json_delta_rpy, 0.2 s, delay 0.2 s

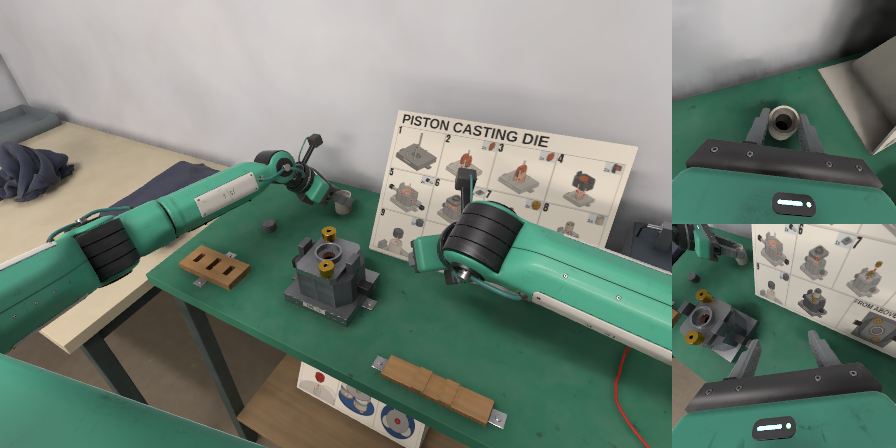R 605 -150 152, 62 30 -73, 43 -90 0, 70. L 884 118 41, 55 -50 -67, -67 -74 0, 41. Base. Camera 89 -202 622, 73 32 -61, 34 -94 -9

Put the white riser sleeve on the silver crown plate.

{"left": {"position": {"x": -17.2, "y": -4.1, "z": 33.0}, "rotation": {"roll": 0.0, "pitch": 0.0, "yaw": -1.4}, "grip": 0.34}}
